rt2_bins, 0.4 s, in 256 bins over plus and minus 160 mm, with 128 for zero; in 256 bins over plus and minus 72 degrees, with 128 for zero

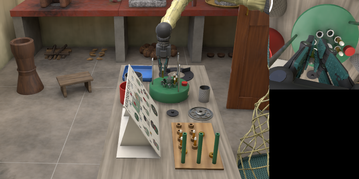R 694 -259 157, 0 0 -100, -96 27 0, 11. Camera 1159 1412 943, -16 -87 -47, -98 19 -2

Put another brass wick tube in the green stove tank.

0 127 121 115 127 128 129 255
